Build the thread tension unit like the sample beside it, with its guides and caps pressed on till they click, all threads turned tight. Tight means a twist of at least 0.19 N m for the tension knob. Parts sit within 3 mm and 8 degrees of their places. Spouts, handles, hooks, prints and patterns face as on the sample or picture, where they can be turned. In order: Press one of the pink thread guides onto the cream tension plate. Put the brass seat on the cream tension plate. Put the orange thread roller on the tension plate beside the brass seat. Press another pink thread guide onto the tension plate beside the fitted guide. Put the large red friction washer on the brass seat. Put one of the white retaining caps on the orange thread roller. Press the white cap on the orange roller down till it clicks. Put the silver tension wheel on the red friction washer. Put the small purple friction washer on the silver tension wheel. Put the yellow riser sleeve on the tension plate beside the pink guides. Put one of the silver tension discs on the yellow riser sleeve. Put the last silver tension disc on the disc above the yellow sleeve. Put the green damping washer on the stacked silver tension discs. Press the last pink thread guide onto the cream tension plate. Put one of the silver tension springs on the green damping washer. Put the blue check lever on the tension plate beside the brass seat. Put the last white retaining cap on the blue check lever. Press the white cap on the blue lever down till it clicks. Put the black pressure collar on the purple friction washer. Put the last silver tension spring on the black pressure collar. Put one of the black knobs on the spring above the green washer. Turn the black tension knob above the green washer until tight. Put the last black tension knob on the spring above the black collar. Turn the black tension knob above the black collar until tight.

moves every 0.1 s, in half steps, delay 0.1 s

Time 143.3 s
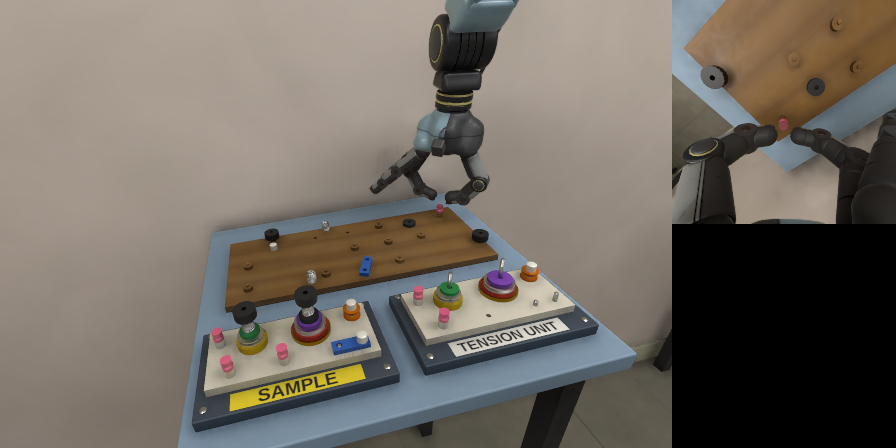C530 R546584409496600503412495547015t500480658i530625657m500518660r470625656e563434325

R500514500
R500508500
hold
hold
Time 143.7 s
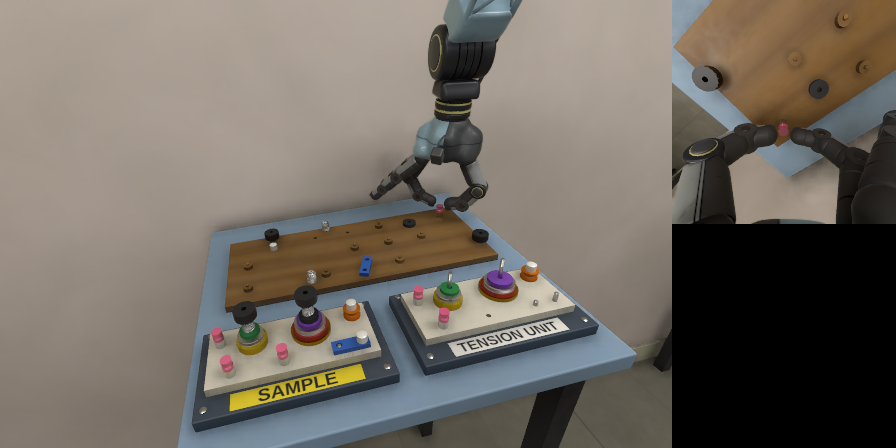C530 R546587409496600503412495547015t500480658i530625657m500518660r470625656e562435327

Rt500502500m500499500
Rt500505500m500495500
Rt500505500
Rt500505500m500495500
Rt500504500m500495500
Rt500499499m500499499r500499501
